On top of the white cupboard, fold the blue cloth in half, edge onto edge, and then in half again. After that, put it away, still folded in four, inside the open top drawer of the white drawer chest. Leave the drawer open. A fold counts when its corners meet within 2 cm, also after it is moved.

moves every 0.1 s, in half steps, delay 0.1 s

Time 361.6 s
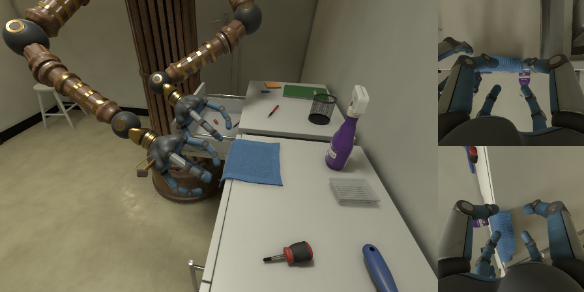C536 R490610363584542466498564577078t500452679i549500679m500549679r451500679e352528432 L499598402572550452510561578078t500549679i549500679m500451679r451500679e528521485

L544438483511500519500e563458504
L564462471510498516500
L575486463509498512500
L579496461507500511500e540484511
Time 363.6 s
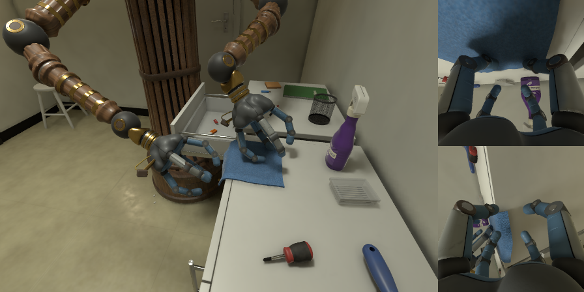C536 R490610363584543466498564577078t500452679i549500679m500549679r451500679e352528432 L542596377556574463495547588076t500547678i548499679m500451679r451500679e551510489

L512498504498498499500i501502501
L508484509i501502500
L500468516t500503501
L473462527497500498500t500501500e512486501
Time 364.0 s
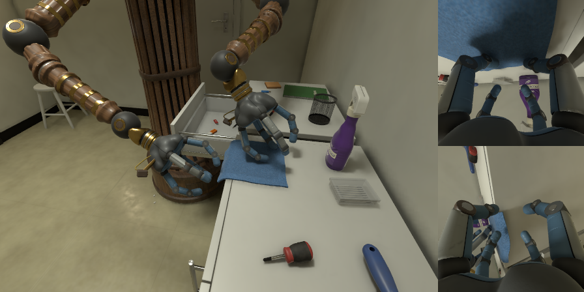C536 R490610363584543466498564577078t500452679i549500679m500549679r451500679e352528432 L544593377557574463494548588079t500550679i549501679m500451679r451500679e553509490

L446470539497500495500t500499500i500499500e499488494
L427484544496500492500e481498488
L419494545495500491500
L416500546493500489500
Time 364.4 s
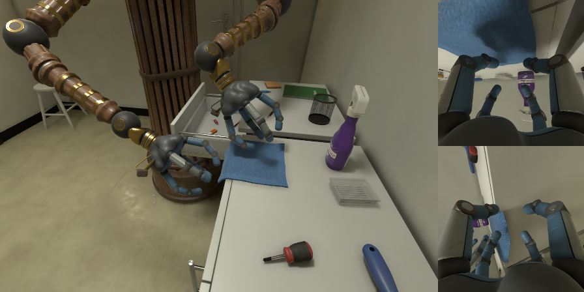C536 R490610363584542466498564577078t500452679i549500679m500549679r451500679e352528432 L532588385559570461497551586078t500549679i549500679m500451679r451500679e555507490

L416500546495500491500
L416498546495500491500e454512481
L416500546496500489500e448510479
L417504544494500488500e444516481
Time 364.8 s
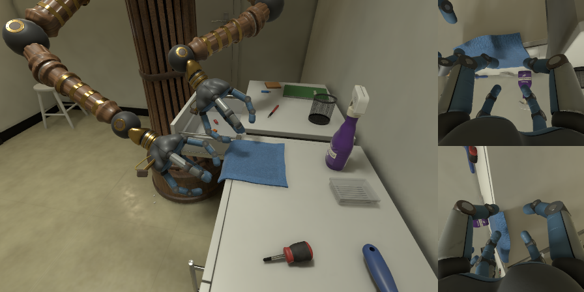C536 R490610363584543466498564577078t500452679i549500679m500549679r451500679e352528432 L513588395564564457501555584078t500549679i549500679m500451679r451500679e548510487

L422514541493500489500e438524485
L448542528491500485500e430536488
L474568510488500480500e425546495
L489572501489500481500e432546500
